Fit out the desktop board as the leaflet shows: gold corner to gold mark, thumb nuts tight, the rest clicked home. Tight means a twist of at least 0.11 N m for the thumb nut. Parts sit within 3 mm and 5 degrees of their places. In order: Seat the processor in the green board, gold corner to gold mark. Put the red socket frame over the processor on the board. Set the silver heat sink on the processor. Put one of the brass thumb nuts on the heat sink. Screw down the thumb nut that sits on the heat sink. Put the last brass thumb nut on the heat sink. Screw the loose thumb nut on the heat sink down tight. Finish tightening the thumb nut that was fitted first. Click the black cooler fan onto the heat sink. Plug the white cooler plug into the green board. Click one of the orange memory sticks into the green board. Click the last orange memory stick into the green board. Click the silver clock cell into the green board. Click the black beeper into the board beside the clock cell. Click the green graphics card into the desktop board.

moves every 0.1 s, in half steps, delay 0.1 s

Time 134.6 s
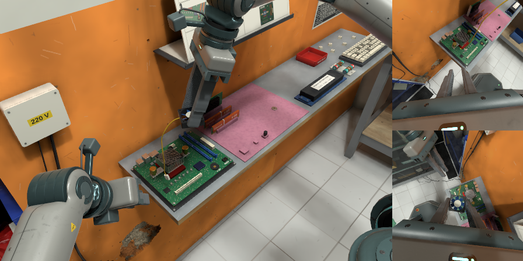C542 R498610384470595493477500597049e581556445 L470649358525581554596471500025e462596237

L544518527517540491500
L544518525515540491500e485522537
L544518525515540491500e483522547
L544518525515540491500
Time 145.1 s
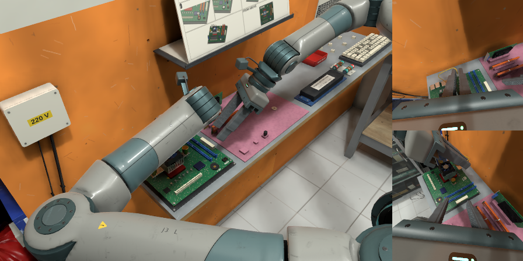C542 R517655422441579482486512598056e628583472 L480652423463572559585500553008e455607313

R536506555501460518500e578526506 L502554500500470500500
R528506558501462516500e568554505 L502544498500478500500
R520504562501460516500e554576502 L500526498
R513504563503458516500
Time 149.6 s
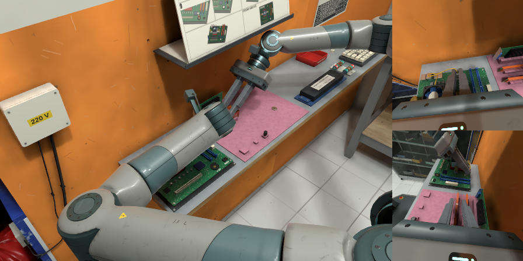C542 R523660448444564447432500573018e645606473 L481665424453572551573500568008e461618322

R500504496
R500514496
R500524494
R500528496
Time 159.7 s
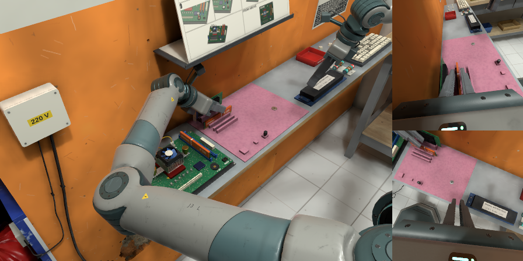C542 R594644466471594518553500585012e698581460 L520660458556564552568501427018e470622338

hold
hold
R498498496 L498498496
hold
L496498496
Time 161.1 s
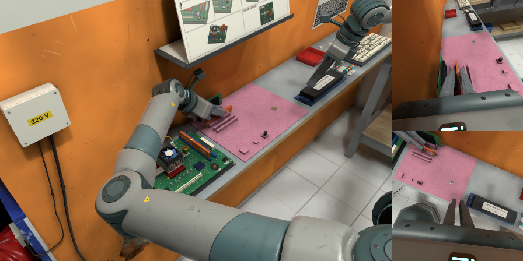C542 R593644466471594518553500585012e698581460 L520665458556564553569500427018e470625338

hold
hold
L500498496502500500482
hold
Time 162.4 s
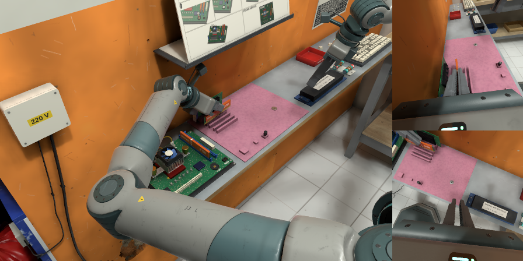C542 R594644466471594518553500585012e698581460 L520659457550564558575501434005e468621336

L483492463500458498500
L483494463500456498500
L481494463500456498500
L481494463500456500500
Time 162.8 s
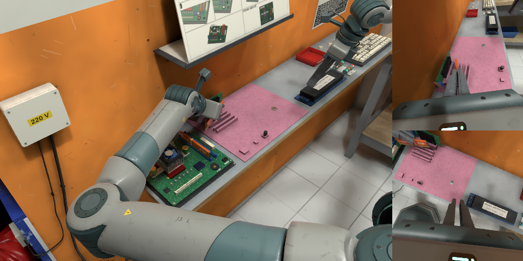C542 R593644466471594518553500585012e698581460 L516658451534564569590501456005e462619326

L481494463500454500500e496518476
L481494464500454500500
L479492464500454498500
L479494464500454498500
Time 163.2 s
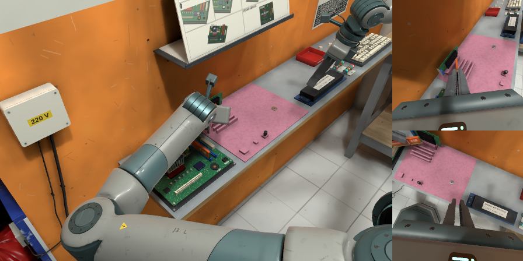C542 R593644466471594518553500585012e698581460 L513657445514564575598501482005e461622321

L479492464500454498500
L479494464500454500500
L479494464500454500500e517522519
L481496463500454502500e518520525
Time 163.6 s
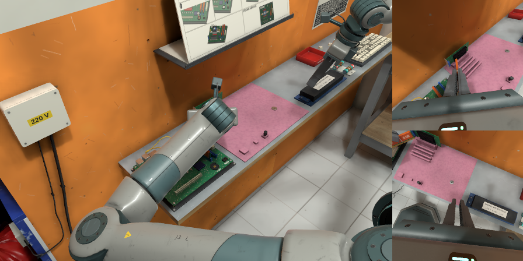C542 R593644466471594518553500585012e698581460 L509656439493564576600500510005e463627320

L481494463500454500500e520518530
L481494463500454500500e522518534
L479494462500454500500
L479494462500454500500
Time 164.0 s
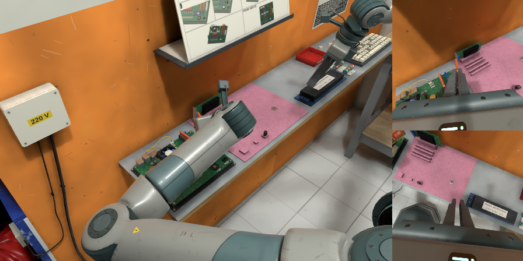C542 R593644466471594518553500585012e698581460 L506655432472564572593499537005e466631324

L481496463498454500500e523500544
L481498464498456500500e517484545
L484508471500462500500e513478541
L489518479500472500500e510488529
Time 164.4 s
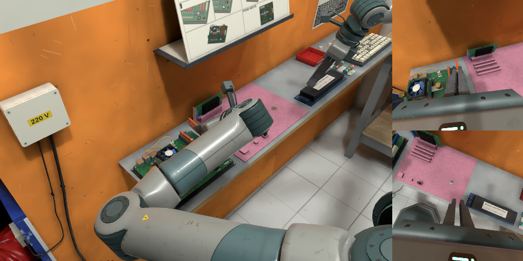C542 R593644466471594518553500585012e698581460 L502655426454564561579499561005e470632331

L495516488500484500500
R498496496 L496508494
hold
hold
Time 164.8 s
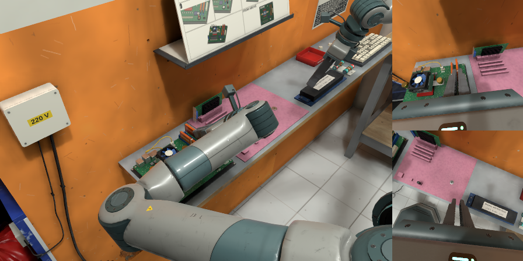C542 R593644466471594518553500585012e698581460 L501658425448564556573499568005e471630335

hold
L500506498500500502500e502494504
L500514500e500490504
L500520500e496488502
L500522498e496488500
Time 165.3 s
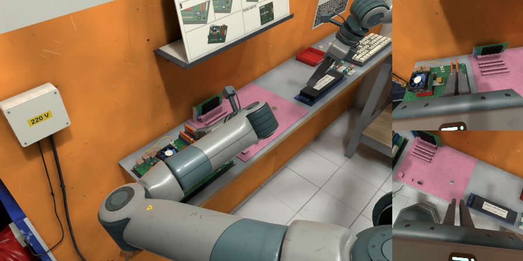C542 R593644466471594518553500585012e698581460 L501659425447564556573500568005e471630335

L500524498e494488500
L500530498e496490500
L498534498e498494500
L498540498e498498498
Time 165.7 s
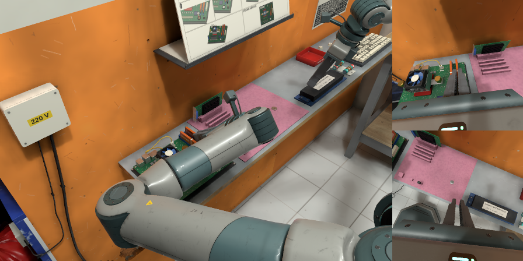C542 R594644466471594518553500585012e698581460 L501661425447563557573500568005e470627335

L498540498e498500498
L498532496
L500518498e498486506
L500506498e495466512
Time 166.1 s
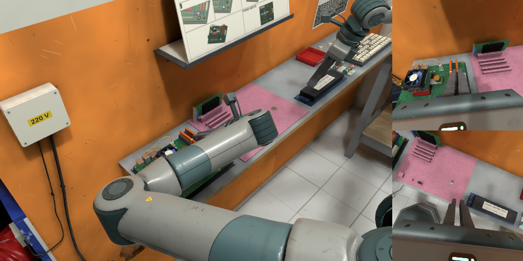C542 R594644466471594518553500585012e697581460 L501662425447562557573500568005e469624336

L500504498e497468512
L500502498
hold
hold
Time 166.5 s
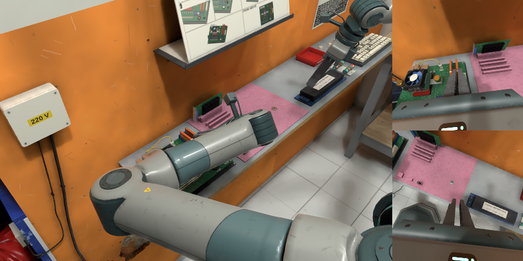C542 R593644466471594518553500585012e698581460 L501662425446562557573500568005e468620337

hold
L500502498496500498510
L500502498496500498507
hold
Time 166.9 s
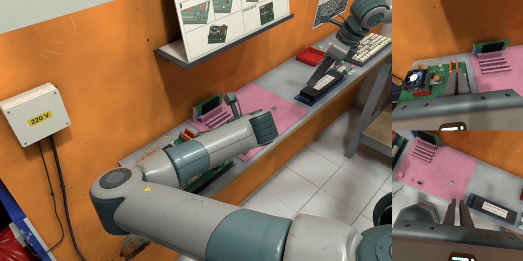C542 R593644466471594518553500585012e698581460 L501663425446563557573501568015e468620337

L500500498
L500494496500500498500
L500474496e494468506
L504454498500502500500e491440513
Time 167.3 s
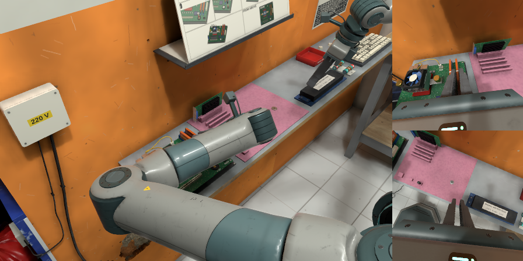C542 R593644466471594518553500585012e698581460 L501662425447564556573500568012e468620337

L515442509498512500500e489428513
L533448520494526500500
L554466534492536499500
L571482545490542499500
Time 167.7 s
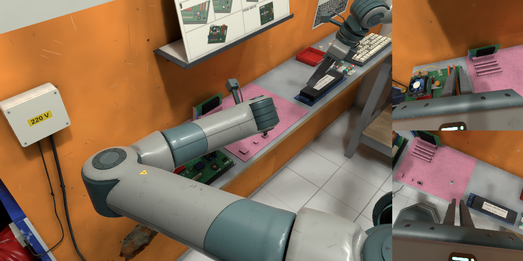C542 R593644466471594518553500585012e698581460 L505654427453565559579502561012e467609339

L580494552490546499500e514478527
L584498556490546499500e514476529
L584498554492546499500
L584498554492546499500
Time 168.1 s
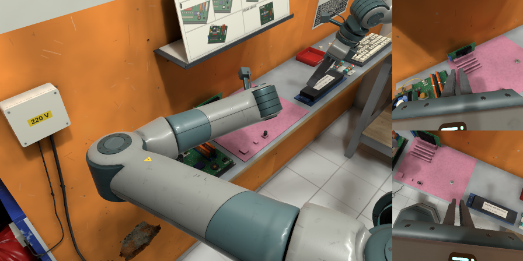C542 R593644466471594518553500585012e698581460 L518653437470569566593505538012e469604344

L584498554490548499500
L582498554490548499500e525478536
L584498554490546497500e529486538
L584498554492546497500e531496538
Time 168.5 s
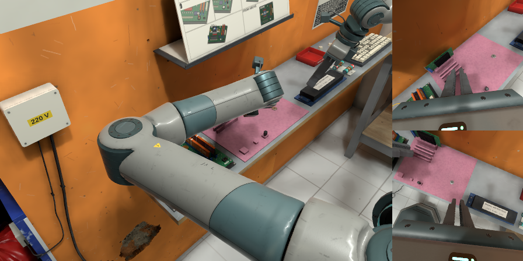C542 R593644466471594518553500585012e698581460 L533653448489573567599506509012e473601350

L584498554492546497500
L582498554492546499500
L582496554490546499500
L582498554490546499500
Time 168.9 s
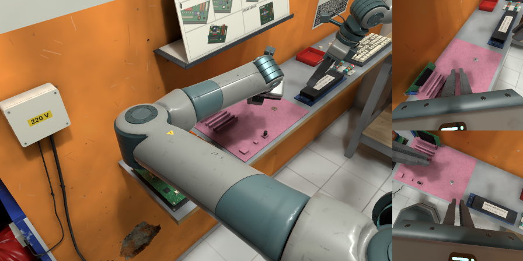C542 R593644466471594518553500585012e698581460 L548653458508577563598505481012e479599357

L582506552492546499500
L581520550492546499500
L571540545492546499500
L561556539492546499500
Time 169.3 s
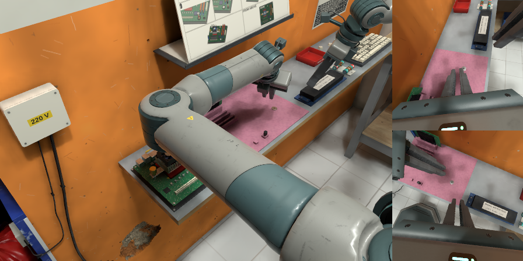C542 R593644466471594518553500585012e698581460 L563655468525581553589503454012e488598367

L542562527494538500500
L527558516496528500500
L510536505498516500500
L504516498
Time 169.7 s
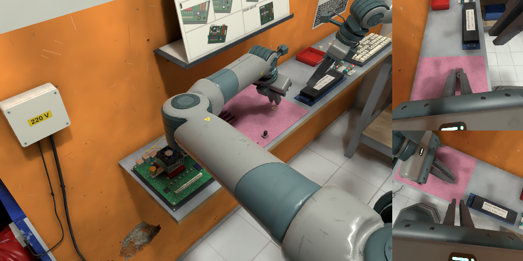C542 R593644466471594518553500585012e698581460 L570666473536583543577500436012e498605373

hold
hold
hold
L500498496500500500520
hold
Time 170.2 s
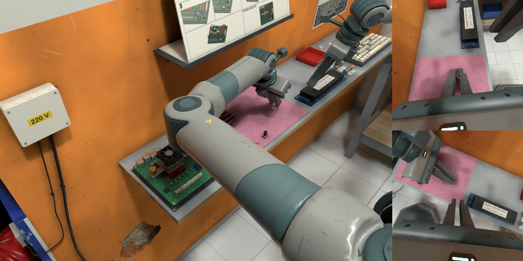C542 R593644466471594518553500585012e698581460 L570667473536583542575500434012e499606374

hold
hold
L500500498500496500500
L502506496500488500500
L502512496500484500500
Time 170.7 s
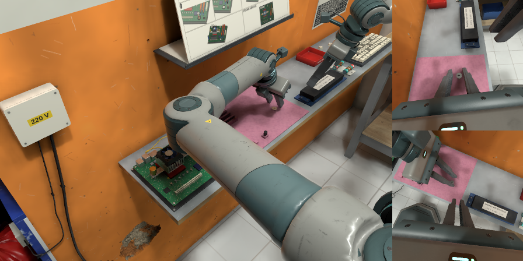C542 R593644466471594518553500585012e698581460 L570668473536583542576500435032e499606374

L502518496502486500500
L500518496502490500500
hold
hold
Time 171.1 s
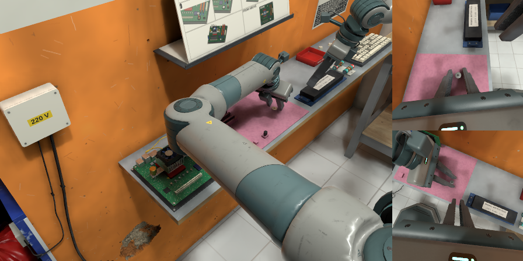C542 R593644466471594518553500585012e698581460 L570671473532583546581500442032e499607373

L500498498
hold
hold
L500498498500500500468
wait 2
